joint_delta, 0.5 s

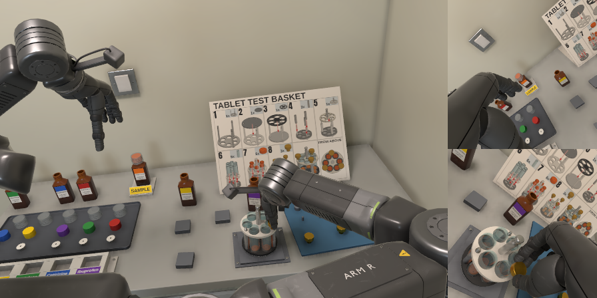R joints 101 75 -106 118 60 -56 51, 463 -330 110, 1 0 -100, 100 3 1, 16, tips 10 32 126, 20 62 128, 3 63 128, -10 40 66, -21 39 59. L joints 113 11 -64 92 74 -112 74, 437 -12 407, 0 0 -100, -100 0 0, 96, tips 15 12 123, 21 -106 124, 4 -106 125, -13 -107 122, -28 -104 102. Torso joints 303. Base. Camera -198 -300 721, 85 8 -51, 2 -99 -11

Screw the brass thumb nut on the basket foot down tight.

R488475509518439417659485t507530490i499488497m501486495r500500499l500500500 L500499500499500500500500 B500500500
